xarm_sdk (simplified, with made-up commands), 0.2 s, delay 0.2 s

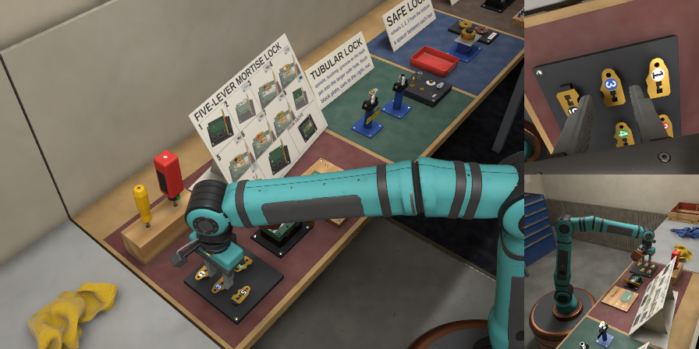R 639 332 54, 0 0 -100, 100 -5 0, 38. Base. Camera 143 779 1014, 45 -55 -70, -79 -62 -3
arm.set_servo_cartesian([639.1, 331.5, 54.0, 179.9, 0.1, 87.3])
arm.set_gripper_position(292)
base.move(0.0, 0.0, 0.0)

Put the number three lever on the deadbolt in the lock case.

arm.set_servo_cartesian([639.1, 330.0, 34.4, 179.9, 0.1, 86.8])
base.move(0.1, 0.0, 0.0)
